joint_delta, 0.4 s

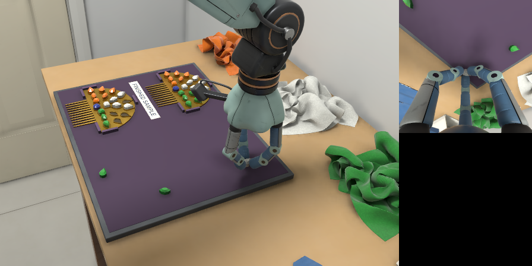R joints -4 46 72 -1 53 -11, 594 40 853, 0 0 -100, 96 27 0, 9, tips 0 -13 147, 11 6 147, -11 6 147. Torso joints 251. Base. Camera 278 -388 1335, 36 69 -63, 90 -43 3

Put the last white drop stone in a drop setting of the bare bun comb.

R437467558492479606491t500502500i497498499m503498499
